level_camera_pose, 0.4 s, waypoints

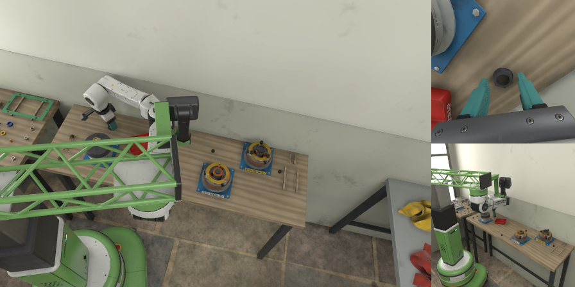R -377 1281 898, 9 99 8, -69 0 72, 50. Base. Camera 1313, 8 84 54, 100 -10 0
R406820474509599508431500572050 B500500500

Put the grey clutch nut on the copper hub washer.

R406824475509599508431500572021
